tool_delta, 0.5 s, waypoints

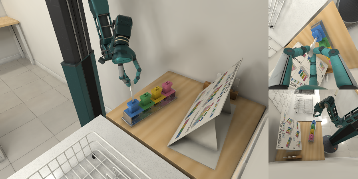R -37 425 648, 20 96 -22, 39 13 91, 14, tips 0 -19 151, 8 4 147, -15 9 152. Base. Camera 1549, -3 59 81, 100 5 0

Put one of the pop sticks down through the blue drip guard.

R502502512501501499486t500507497i500500500m508494496 B500500500
